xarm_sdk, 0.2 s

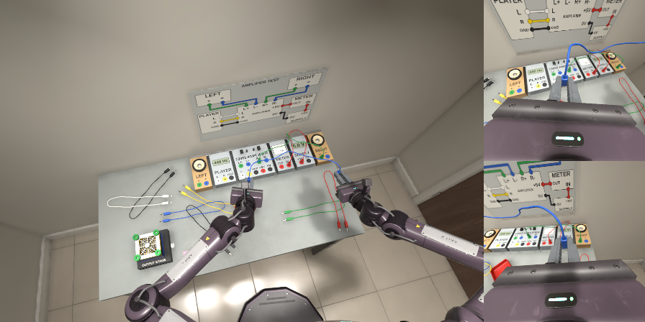R 613 -208 1091, 89 17 -42, 19 -98 -1, 11. L 613 147 1092, 83 -17 -53, -20 -98 0, 11. Base. Camera 213 213 2067, 45 -4 -89, -9 -100 0
right.set_servo_cartesian([613.1, -208.0, 1091.0, -179.3, -65.3, 10.2])
right.set_gripper_position(83)
left.set_servo_cartesian([612.6, 147.0, 1091.8, 179.8, -57.7, -11.3])
left.set_gripper_position(83)
base.move(0.0, 0.0, 0.0)

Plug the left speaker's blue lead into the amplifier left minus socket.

right.set_servo_cartesian([611.5, -210.2, 1091.5, -179.2, -65.3, 10.1])
right.set_gripper_position(0)
left.set_servo_cartesian([611.1, 144.8, 1093.0, 179.8, -57.7, -11.3])
left.set_gripper_position(0)
base.move(6.1, 5.5, 0.5)
